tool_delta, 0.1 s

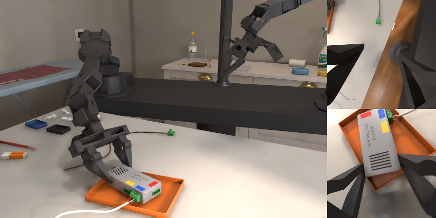R -107 353 588, 48 75 -46, -66 -3 -75, 56. L 186 179 871, -49 87 -2, 32 20 92, 66. Camera 1172, 0 32 95, 100 1 0

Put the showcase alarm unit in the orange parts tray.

R500500500500500500496 L500500500500500500499
